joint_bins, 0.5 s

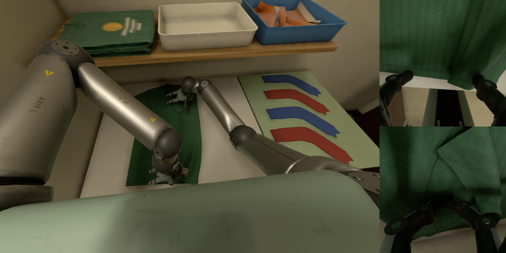R joints 39 2 -26 66 -43 -69 -19, 708 -30 773, 42 12 -90, 0 99 13, 3, tips 0 -11 145, 23 102 129, 0 10 146, -23 102 129. L joints 94 4 -119 137 -67 -18 -52, 246 51 803, 1 1 -100, 0 -100 -1, 82, tips 0 51 145, 23 -101 131, 0 -49 146, -23 -101 131. Torso joints 702. Base. Head -6 59. Camera 123 -8 1413, 51 -6 -86, -11 -99 0

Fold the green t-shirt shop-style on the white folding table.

129 128 126 126 130 130 127 9 128 128 128 128 128 128 128 128 128 128 128 128 128 128 128 128 128 128 128 165 128 128 128 128 128 128 128 128 128 128 128 128 128 128 128 128 128 128
